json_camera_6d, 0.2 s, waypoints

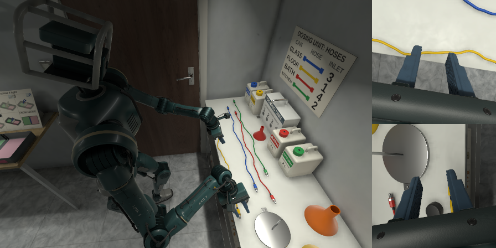R 229 359 708, 47 82 33, -88 46 13, 34. L 204 82 966, 49 62 62, 3 69 -72, 34. Base. Camera 875, -7 -72 -69
{"right": {"position": [0.229, 0.359, 0.708], "rotation": [0.043, 0.349, -0.936, -0.880, 0.457, 0.130], "gripper": 0.034}, "left": {"position": [0.204, 0.082, 0.966], "rotation": [0.871, -0.369, -0.324, 0.028, 0.695, -0.719], "gripper": 0.034}, "base": [0.000, 0.000, 0.000]}

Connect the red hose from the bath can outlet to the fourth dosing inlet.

{"right": {"position": [0.230, 0.360, 0.708], "rotation": [0.043, 0.348, -0.937, -0.880, 0.457, 0.129], "gripper": 0.034}, "left": {"position": [0.204, 0.083, 0.967], "rotation": [0.871, -0.369, -0.323, 0.027, 0.694, -0.719], "gripper": 0.034}, "base": [0.054, 0.026, -0.031]}
